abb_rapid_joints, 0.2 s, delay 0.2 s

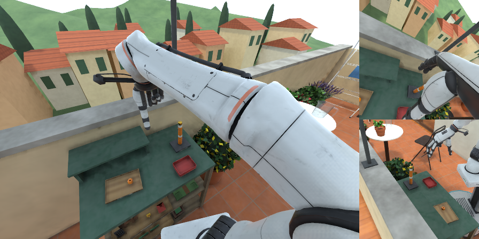R joints -28 -15 102 -39 72 13, 509 183 1230, 0 0 -100, 100 -2 0, 136, tips 21 -16 175, 34 147 177, 9 149 178, -14 57 94, -30 56 84. Torso joints 488. Base. Camera 24 140 1566, 77 -15 -62, -20 -98 0
MoveAbsJ [-27.5,-14.8,101.7,-39.3,71.8,13.5], vmax, fine, tool0;
g_MoveTo 136.3;
Set_thumb [21.3,-15.5,175.3];
Set_index [33.9,146.8,177.4];
Set_middle [8.8,148.8,177.9];
Set_ring [-13.7,56.8,93.7];
Set_little [-29.9,55.8,84.3];
Set_torso [487.8];
Set_base [0.0,0.0,0.0];

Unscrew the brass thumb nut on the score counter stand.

MoveAbsJ [-25.7,-8.7,104.5,-47.4,69.0,33.3], vmax, fine, tool0;
g_MoveTo 108.9;
Set_thumb [21.2,0.3,177.1];
Set_index [33.8,126.3,178.4];
Set_middle [8.7,130.0,177.9];
Set_little [-29.5,55.9,84.2];
